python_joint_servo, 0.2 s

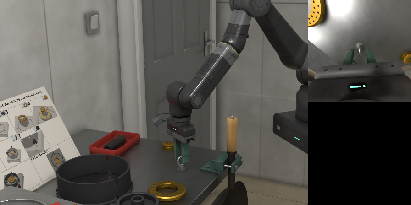R joints -13 56 77 -1 47 1, 620 64 43, 0 -1 -100, 21 -98 1, 36. Torso joints 491. Base. Camera 1131 1500 688, -27 -92 -28, -96 29 -3
arm.servo_j([-0.231, 0.986, 1.339, -0.009, 0.821, 0.023])
arm.gripper.move(0.036)
torso.move(0.491)
base.move(0.000, 0.000, 0.000)

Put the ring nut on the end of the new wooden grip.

arm.servo_j([-0.229, 1.003, 1.343, -0.003, 0.792, 0.017])
